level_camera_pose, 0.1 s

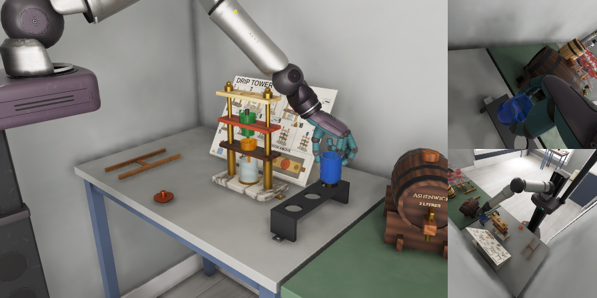R 262 391 928, 0 100 0, 96 0 -26, 49, tips 15 14 124, 24 77 125, 6 77 125, -10 41 62, -21 40 57. Base. Camera 526, -1 36 93, 100 4 0
R565598482500600500596500474049t500500500i500500500m500500500r500500500l500500500 B500500500

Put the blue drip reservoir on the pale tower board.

R565589483500600500597500474034t501522496i499489498m500487497r500500497l500500499
